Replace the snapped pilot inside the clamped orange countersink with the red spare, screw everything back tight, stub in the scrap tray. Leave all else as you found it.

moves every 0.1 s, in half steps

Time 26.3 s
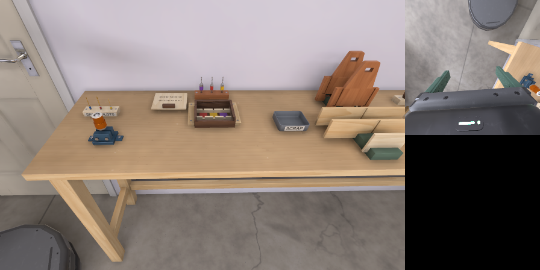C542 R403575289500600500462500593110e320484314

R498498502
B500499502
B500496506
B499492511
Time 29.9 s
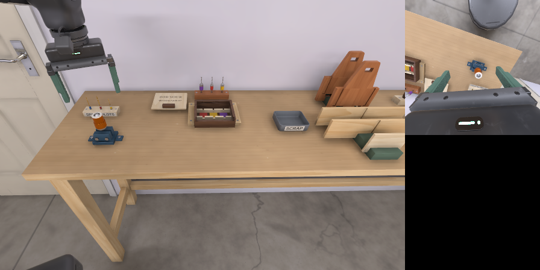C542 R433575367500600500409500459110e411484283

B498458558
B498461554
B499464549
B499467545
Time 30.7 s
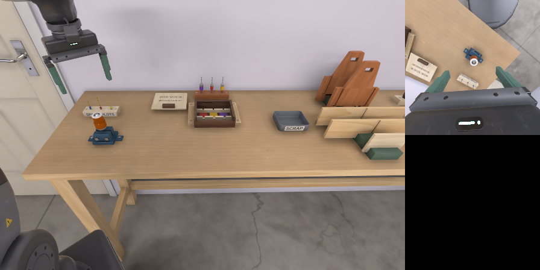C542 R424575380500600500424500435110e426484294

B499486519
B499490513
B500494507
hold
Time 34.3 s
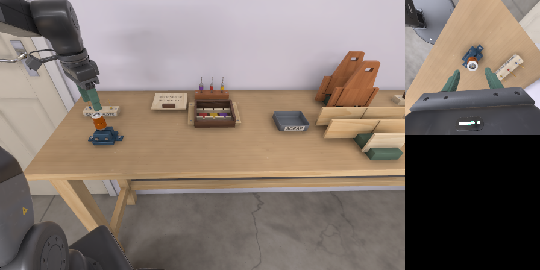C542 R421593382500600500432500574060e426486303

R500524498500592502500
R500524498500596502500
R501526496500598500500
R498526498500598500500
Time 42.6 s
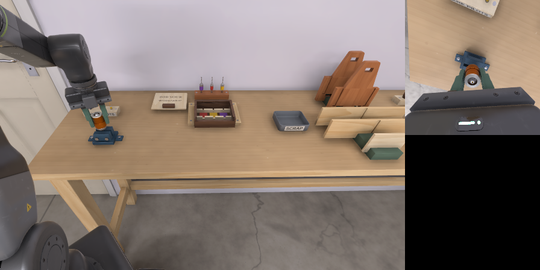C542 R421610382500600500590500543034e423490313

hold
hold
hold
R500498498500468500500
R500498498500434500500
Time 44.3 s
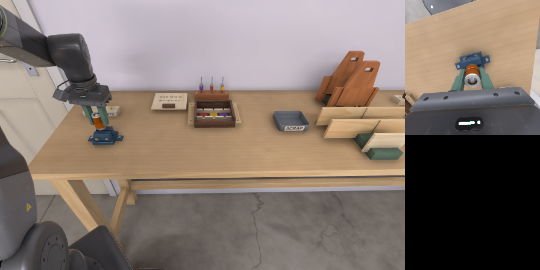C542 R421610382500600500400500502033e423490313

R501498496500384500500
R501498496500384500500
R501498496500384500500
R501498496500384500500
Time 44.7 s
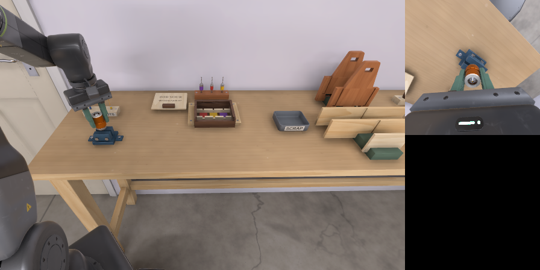C542 R421610382500600500435500424033e423490313

R501498496500384500500
R501498496500384500500
R501498496500384500500
R500498498500384500500
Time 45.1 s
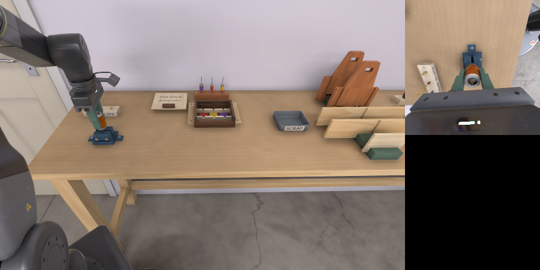C542 R421610382500600500519500402033e423490313

R500498498500384500500
R500498498502384500500
R500498498500382500500
R500498498500386500500
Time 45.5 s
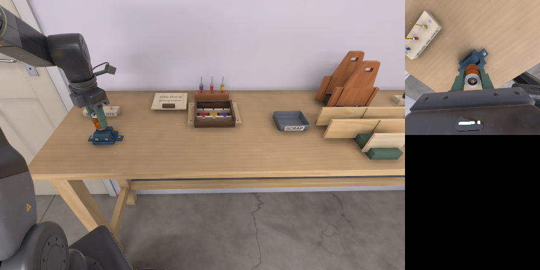C542 R421610382500600500583500444033e423490313

R500498498502402500500
R500498498500422500511
R500498498500456500500
R500498498502486500500
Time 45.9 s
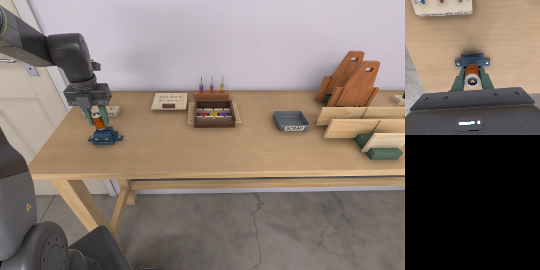C542 R421610382500600500600500509035e423490313

hold
hold
hold
R500500498500532500500
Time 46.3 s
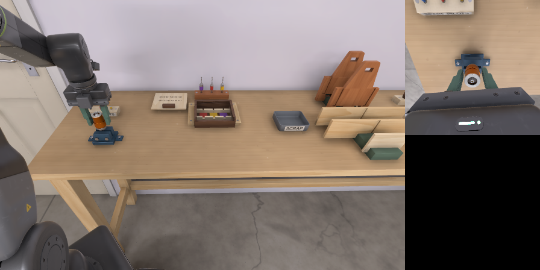C542 R421610382500600500600500507044e423490313

R500500498500566500500
R500498498500592500500
R500498498500608500500
R500498498500614500500
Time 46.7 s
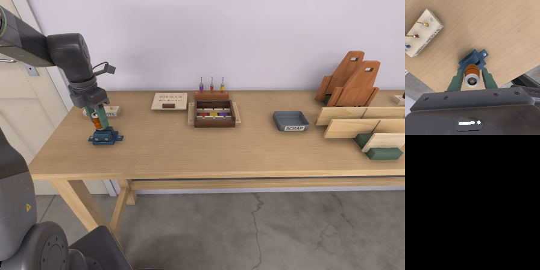C542 R421610382500600500578500438044e423490313

R498500498500616502500
R498500498500616502500
R500498498500616500500
R500498498500616500500
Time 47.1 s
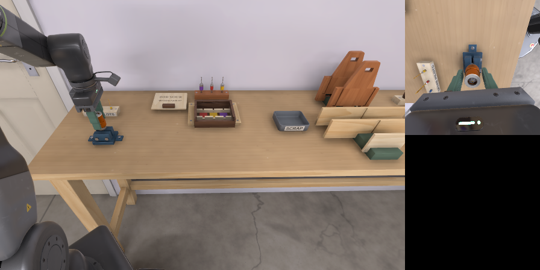C542 R421610382500600500501500400044e423490313

R500498498500616500500
R500498498500616500500
R500500498500616500500
R500500498500616500500
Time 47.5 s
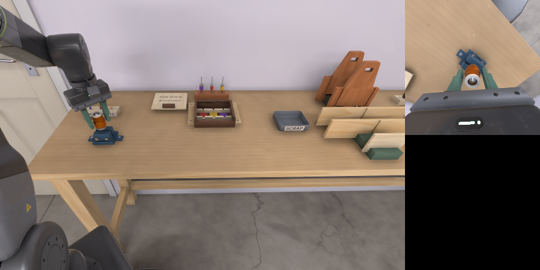C542 R421610382500600500423500437044e423490313

R500498498500616500500
R498498498500616502500
R498498498500616502500
R500500498500616500500
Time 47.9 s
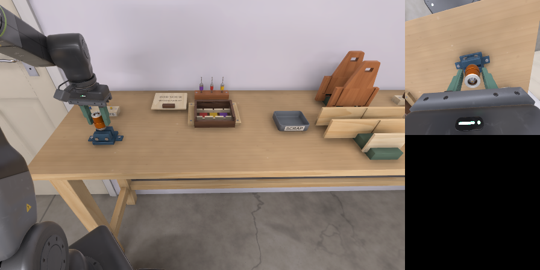C542 R421610382500600500402500521044e423490313

R500500498500616500500
R500498498500616500500
R500498498500616500500
R500498498500616500500
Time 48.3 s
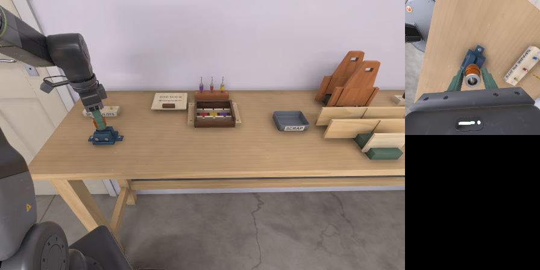C542 R421610382500600500455500589044e423490313

R500498498500616502500
R500500498500616502500
R500500498500616500500
R500498498500616498500
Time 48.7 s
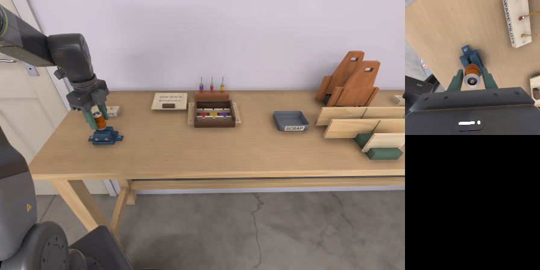C542 R421610382500600500541500591044e423490313

R498498498500614500500
R498498498500600500500
R500498498500578500479
R500500498502544500500
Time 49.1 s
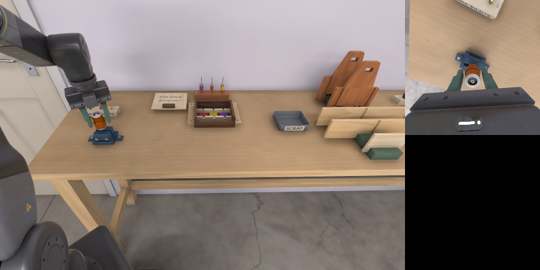C542 R421610382500600500589500545041e423490313

hold
hold
hold
hold
R500498498500468500500
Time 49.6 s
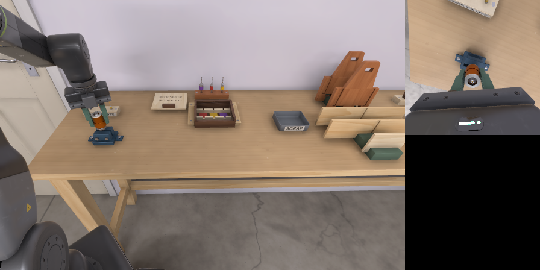C542 R421610382500600500589500546034e423490313

R500498498500434500500
R500498498500408500500
R500498498500392498500
R500498498500386498500
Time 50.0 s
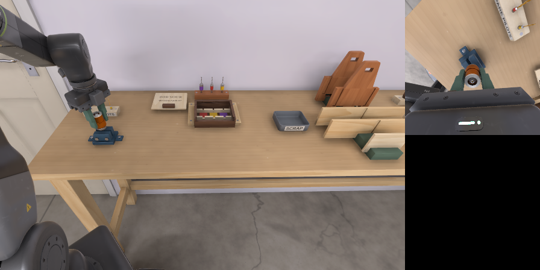C542 R421610382500600500545500589034e423490313

R500498498500384500500
R500498498500384500500
R500498498502384500500
R500498498502384500500
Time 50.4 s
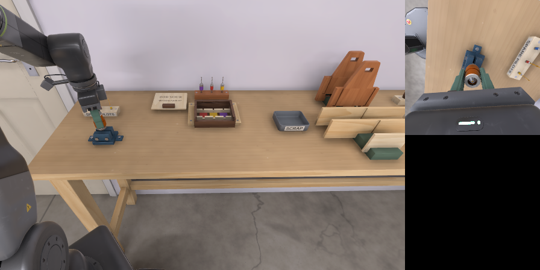C542 R421610382500600500449500586034e423490313

R500498498500384500500
R500498498502382500500
R500498498502382500500
R500498498500384500500
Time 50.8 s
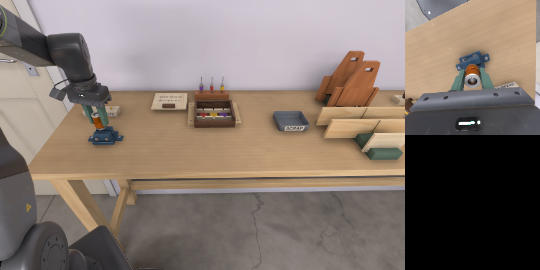C542 R421610382500600500401500513034e423490313

R500498498500384500500
R500498498502384500500
R500498498502384500500
R500498498500384500500
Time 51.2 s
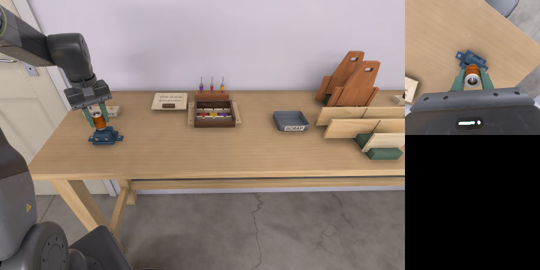C542 R421610382500600500420500440034e424490313

R500498498500384500500
R500498498500384500500
R500498498500384500500
R500498498502384500500
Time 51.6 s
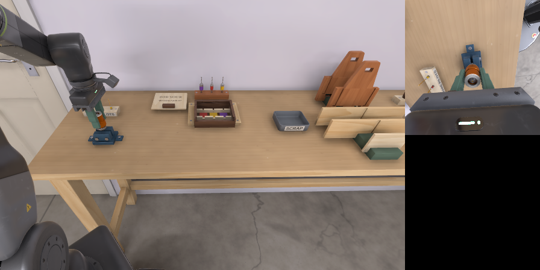C542 R421610382500600500508500400034e424490313

R500498498502384500500
R500498498502384500500
R500498498502384500500
R500498498502384500500
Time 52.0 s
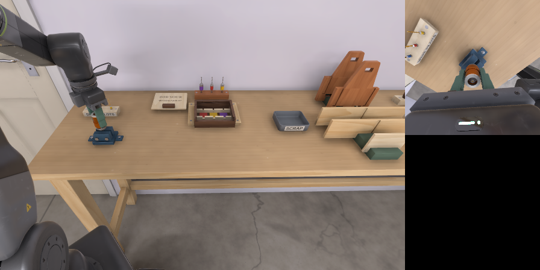C542 R421610382500600500582500443034e423490313

R500498498502386500500
R500498498502400500500
R500498498502422500510
R500498498502456500500
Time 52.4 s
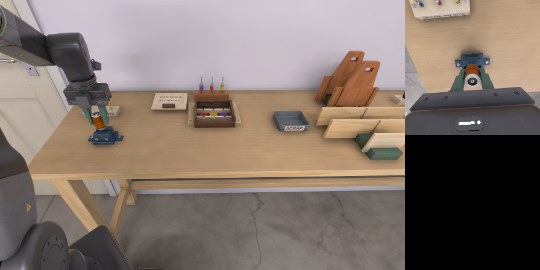C542 R421610382500600500600500507034e423490313

hold
hold
R500498498500500500500
hold
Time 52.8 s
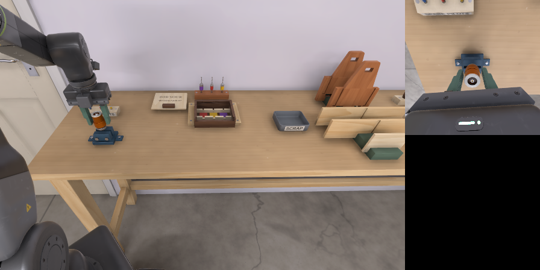C542 R421610382500600500599500510044e423490312

hold
hold
R500500498500518500500
R500500498500542500500
R500498498500574500500
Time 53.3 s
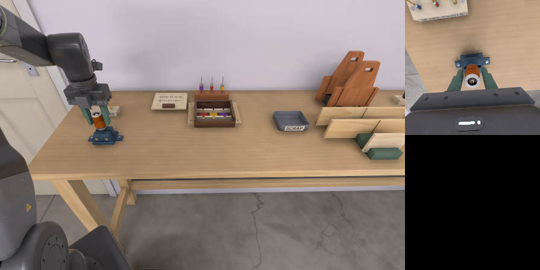C542 R421610382500600500600500495044e423490313

R500498498500600500500
R500498498500612500500
R499500496500616500500
R499500496500616500500
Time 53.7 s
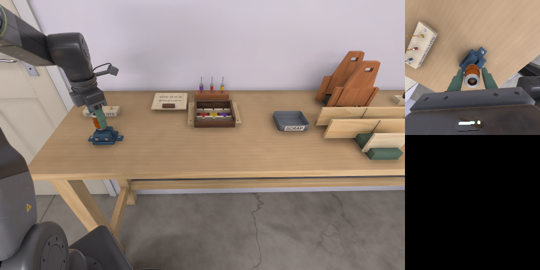C542 R421610382500600500572500431044e423490313

R500498498500612500500
R500498500500584500500
R500498498500552500479
R500498498500526500500
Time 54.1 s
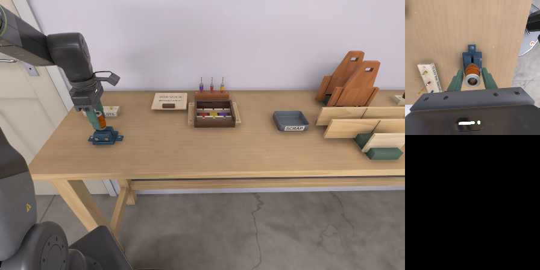C542 R421610382500600500508500400044e423490313

hold
R500500498
hold
hold
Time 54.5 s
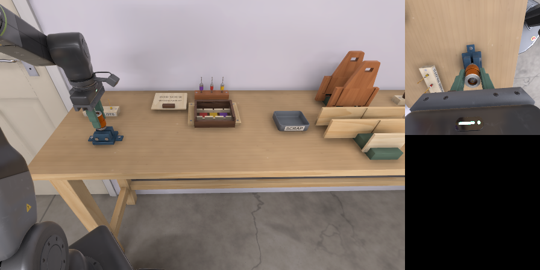C542 R421610382500600500501500400034e424490313

hold
hold
R500500498502482500500
R500498498502460500500
R500498498500428500500
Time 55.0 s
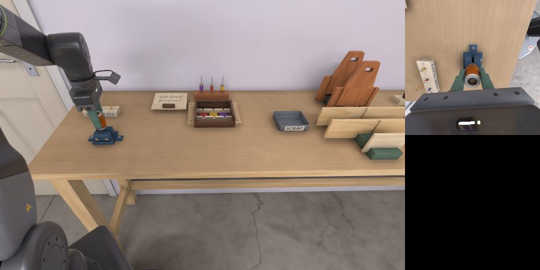C542 R421610382500600500523500403034e424490313

R500496498500398500500
R500496498502386500500
R501494496502384500500
R501494496502384500500
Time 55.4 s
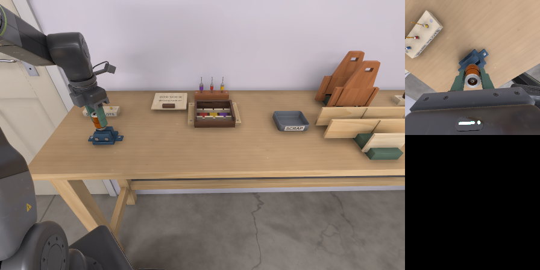C542 R421610382500600500584500445034e424490312

R501492496500390500500
R500494498500416500500
R500498498500446500500
R498498498500474500500
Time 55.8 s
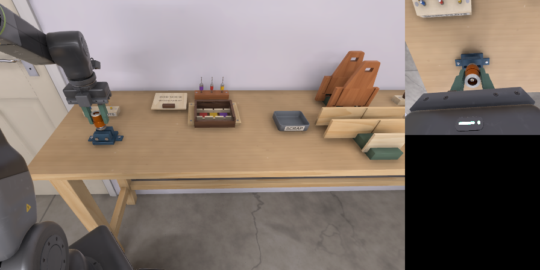C542 R421609382500600500600500509034e424489312

hold
hold
hold
R500486498502504500500
R500468498502516500500
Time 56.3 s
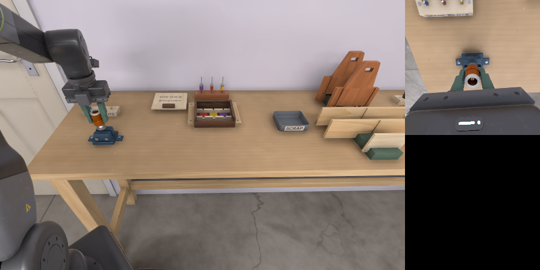C542 R421608382500600500600500509034e424489311

R500444498500550500500
R502426498500584500500
R513430506500602500500
R524448516500610500500
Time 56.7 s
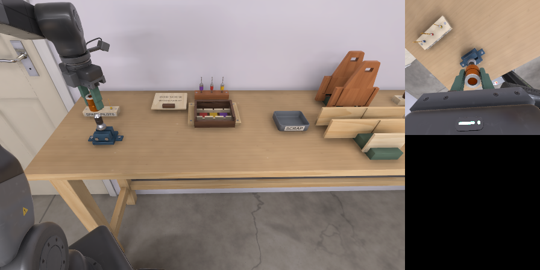C542 R423593383500600501583500445034e426486304

R539476526498612502500
R552498534500612500500
R559512541500612500500
R561518541500612500500
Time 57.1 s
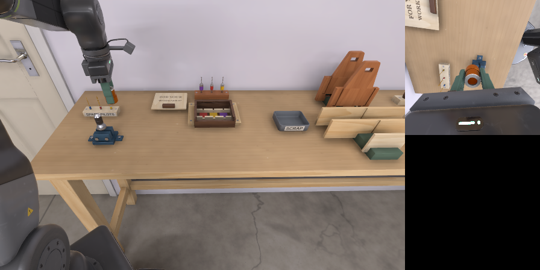C542 R434593391499600500512500401034e429488309

R555526536500612500500
R546536531500610500500
R533550523500610498500
R520566513500612498500
